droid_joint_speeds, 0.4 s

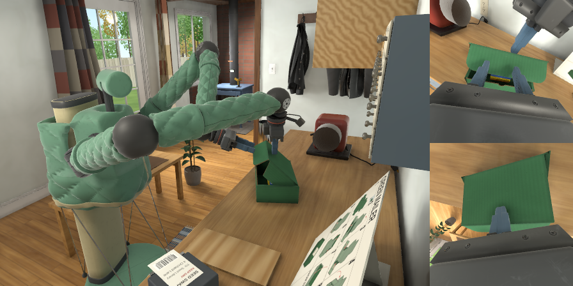R joints 118 35 -106 89 -59 83 43, 814 -114 167, -2 21 -98, 13 -97 -21, 0. L joints 136 9 -123 118 -124 79 124, 722 -92 167, 93 12 -35, 13 -99 0, 50. Torso joints 483. Base. Camera 852 -1141 570, -24 91 -34, 97 24 -4

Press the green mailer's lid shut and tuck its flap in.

[0.00, 0.00, 0.00, 0.00, 0.00, 0.00, 0.00, 1.00, 0.00, -0.01, 0.00, -0.07, 0.01, -0.03, -0.05, 0.54, -0.002, 0.000, 0.000, 0.000]
